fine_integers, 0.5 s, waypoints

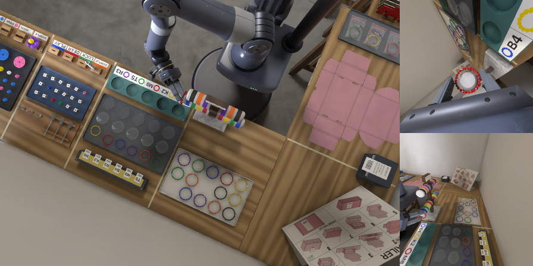R 344 -183 132, 59 76 -27, -43 1 -90, 63. Base. Camera 512 -11 1108, -6 -4 -100, -41 91 -1
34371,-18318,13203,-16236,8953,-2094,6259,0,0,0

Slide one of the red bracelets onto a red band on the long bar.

34291,-13617,13205,-16324,8945,-1992,5767,0,1,0
